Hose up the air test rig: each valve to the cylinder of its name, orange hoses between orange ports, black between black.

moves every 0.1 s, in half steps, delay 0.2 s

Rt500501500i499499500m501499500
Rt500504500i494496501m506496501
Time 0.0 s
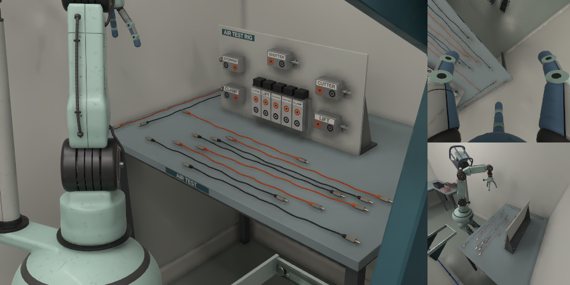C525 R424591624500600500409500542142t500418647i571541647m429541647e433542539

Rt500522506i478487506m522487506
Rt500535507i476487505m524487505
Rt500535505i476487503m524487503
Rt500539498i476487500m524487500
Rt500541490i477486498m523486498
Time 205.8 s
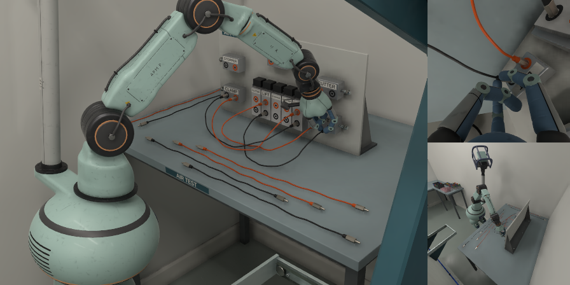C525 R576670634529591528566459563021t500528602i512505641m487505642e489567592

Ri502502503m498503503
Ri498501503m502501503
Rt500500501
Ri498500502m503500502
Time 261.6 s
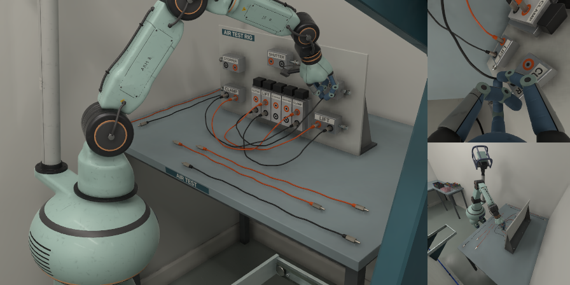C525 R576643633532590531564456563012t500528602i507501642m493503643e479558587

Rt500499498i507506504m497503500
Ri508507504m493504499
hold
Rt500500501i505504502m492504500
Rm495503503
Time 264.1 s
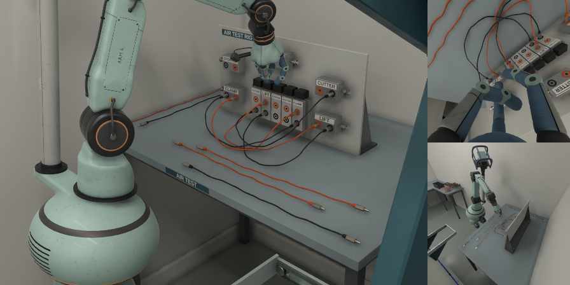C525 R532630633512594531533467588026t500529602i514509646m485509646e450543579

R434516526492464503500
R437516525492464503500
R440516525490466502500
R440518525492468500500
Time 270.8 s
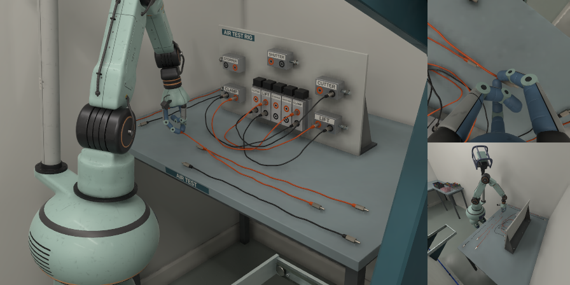C525 R464678660510599491431514571014t500527599i508501643m491501643e447552608

R520450505503532503500
R524456507503532503500
R530460509503534503500
R530466509504536501500
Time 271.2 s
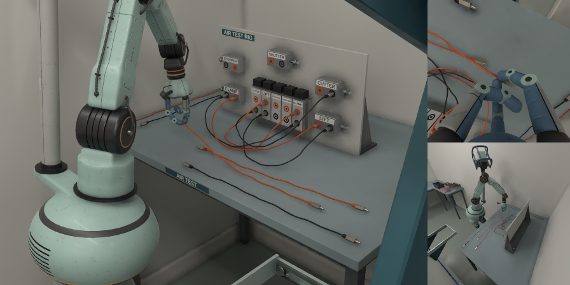C525 R468668661506599491447511584014t500527599i508501643m491501643e447550603

R533470509504536501500
R533474509504534501500
R533480512504534501500
R533482512504534501500
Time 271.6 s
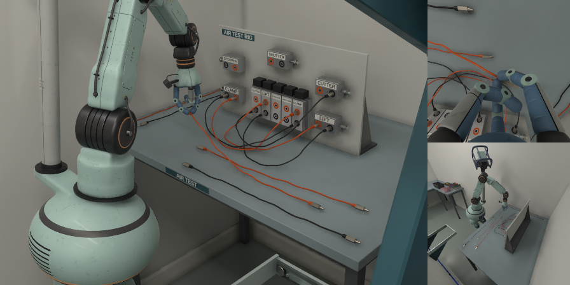C525 R475661663502600493472507596014t500527599i508501643m491501643e449549601

R534484513506534500500
R533488512504534498500
R533490512504534498500
R534492516506534500500
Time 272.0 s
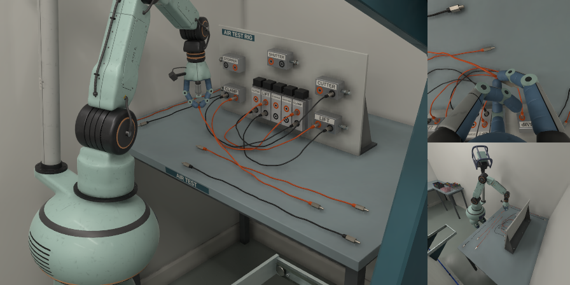C525 R482658666500600496498504600014t500527599i508501643m491501643e451550602

R534494516506534500500
R534496516504532498500
R536496518504534498500
R536498518504534498500
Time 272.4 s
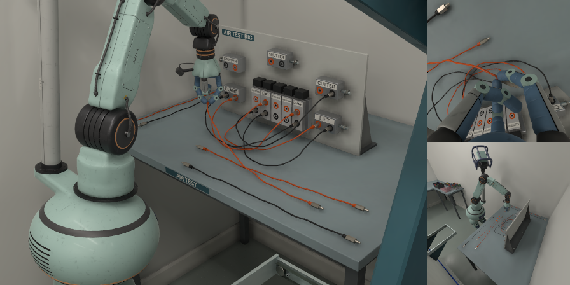C525 R489656670500600499524501597014t500527599i508501643m491501643e454552603

R536502518504534498500
R537504519506534497500
R539506523504534496500
R539510523503534497500
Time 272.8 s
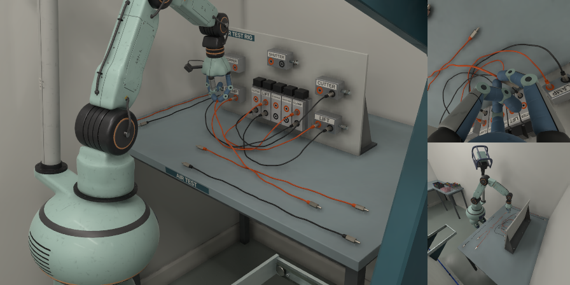C525 R498657674501600503549497587014t500527599i508501643m491501643e458554606

R542512526506534497500
R546516530504534496500
R546522533503526497500
R543526533501514499500
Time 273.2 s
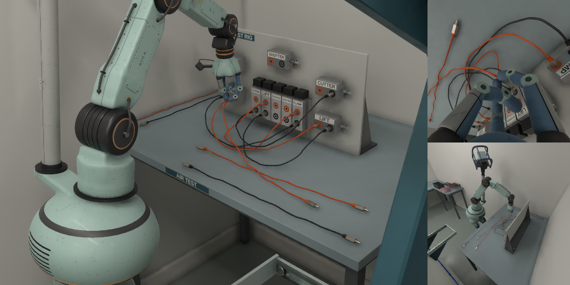C525 R507659680504600504570494571014t500527599i508501643m491501643e463560612

R536526529501506499500
R529524525
R522520518
R513516512
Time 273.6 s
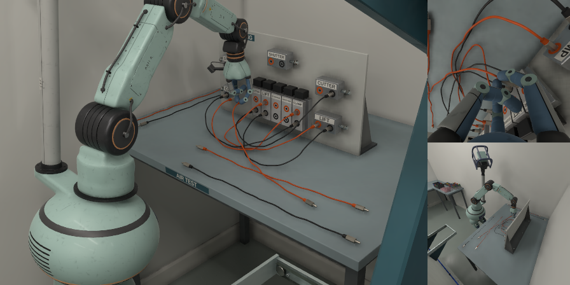C525 R515665687505600504574493566014t500527599i508501643m491501643e468567618

R507508507
R501502501
hold
hold
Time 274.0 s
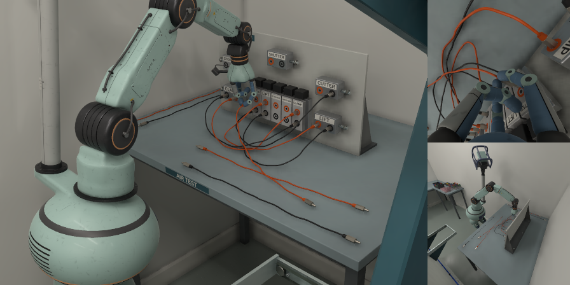C525 R517667689505600505574493567014t500527599i508501643m491501643e469570620

hold
R509496503496504504500t500501502
R516494507493508507500t500501503
R516498507
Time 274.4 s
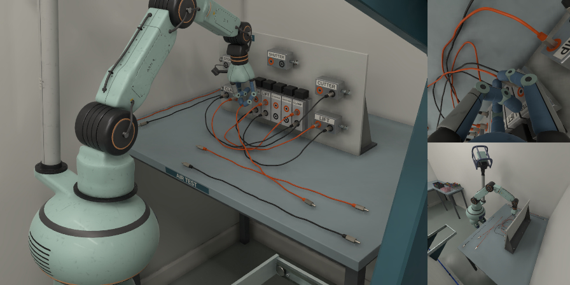C525 R518667689504600503575494566014t500528599i508501643m491501643e470571620

R511502503
R508502500t500499498
R507506501
R507508501
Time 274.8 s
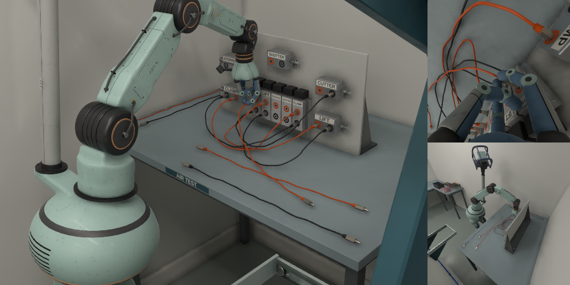C525 R520667690502600502577497564015t500528601i508501643m491501643e472574622

R507506501
R507502501
R507500504
R506498506501500499500
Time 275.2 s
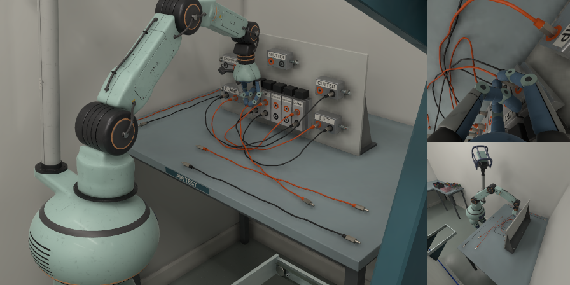C525 R522668690502600502577497564014t500527600i509500643m491501643e473575623

R504496507504500496500
R503494506508500491500
R502492504512500487500
R500492503512500484500
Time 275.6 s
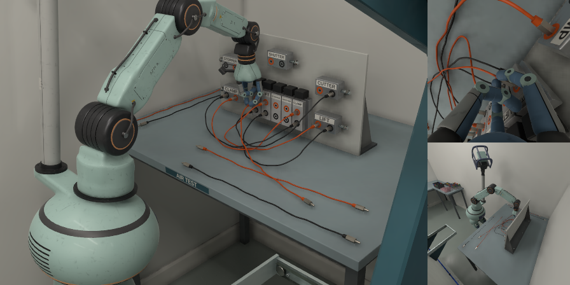C525 R522667691505600504577493564014t500527600i508498642m491499642e472574622

R502492504512500484500
R502492504512500484500
R500492503512500487500
R500494503508500491500
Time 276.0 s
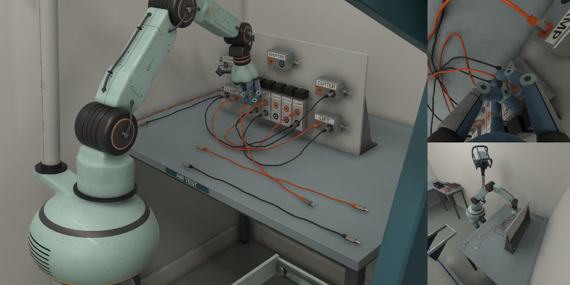C525 R522666691517598513575479563015t500527600i509498642m491498642e468568618

hold
hold
hold
hold
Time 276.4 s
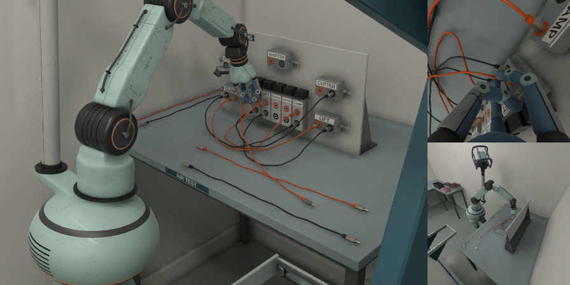C525 R522666691520597516574474562015t500527600i509498642m491499642e467566616

R503498503506500494500
R504500504512500487500
R503500503514500483500
R503498506514500483500
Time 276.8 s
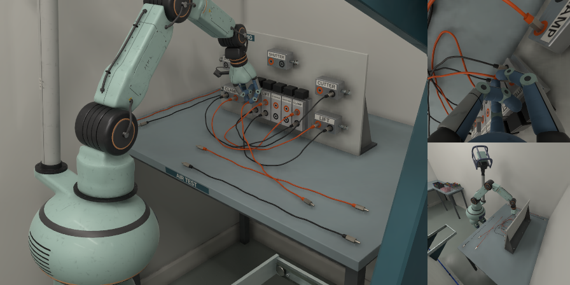C525 R523666691524595520573468561015t500527600i509498642m491498642e466564615

R506500508512500487500
R509498508508500491500
R512496511506500494500
R512496511504500496500t500501501
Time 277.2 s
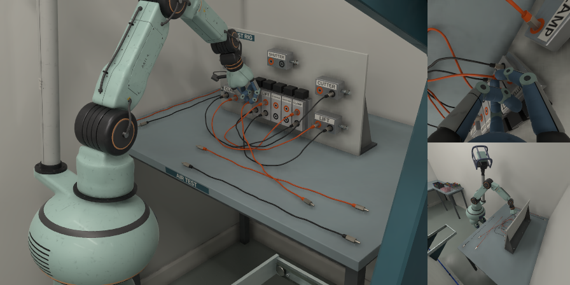C525 R523666692533590527570457558016t500527600i509495641m490496641e464562613

R510498510t500501502i489506497m511505497
R509498508503500497500t500501503
Ri490508498m511507498
Rt500500498i490509498m510508498
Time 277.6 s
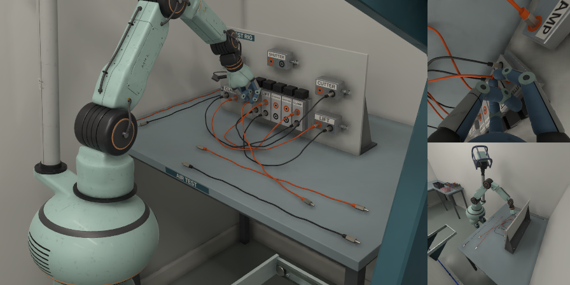C525 R524665692534590528569455557019t500528602i509492640m490493640e464562613

Rt500499497
R503498506500500500500
R499500501499500501500
R497500497499500501500
R494500494499500504500
R493502493499500504500
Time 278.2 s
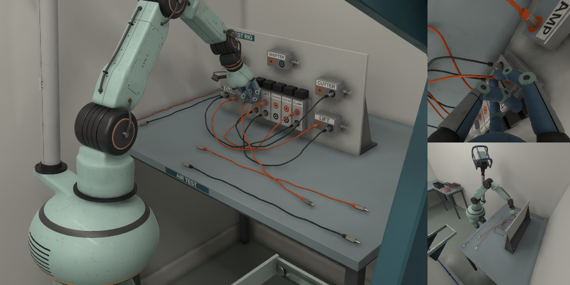C525 R524666692534590528569457558016t500528600i509495641m490496641e464561613

R493502493497500503500
R494500494
hold
hold
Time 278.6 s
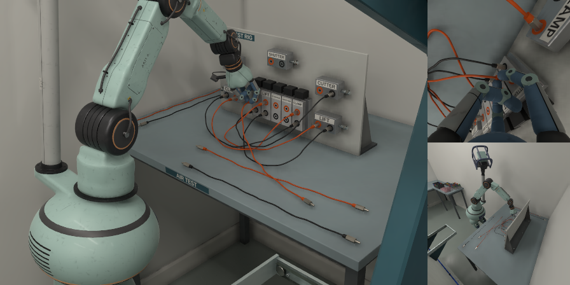C525 R522666691531591526570459559015t500527600i509502643m491503643e464561613

Ri489500495m510499495
Ri507504499m493504499
hold
Ri508504499m492504499
Rt500500501i507505501m493504501
Ri502503503m498502503
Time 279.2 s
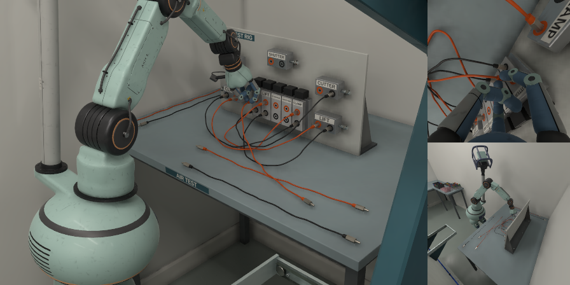C525 R522666690531591526570459558022t500528600i514505642m486506642e464561613

Rt500501502i498501503m502500503
Rt500501502
Ri497500502m502500502
hold
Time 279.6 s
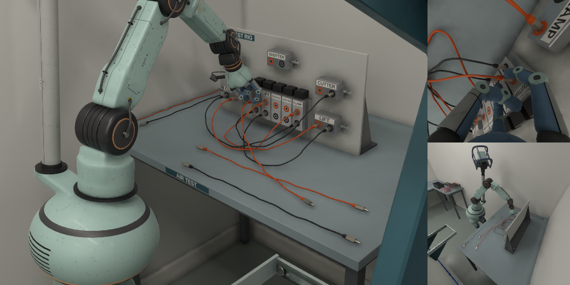C525 R522666690531591526570459558028t500528601i517509645m483509645e464561613

hold
hold
R496502496501496499500
R491504492503492497500
R490506490503490497500
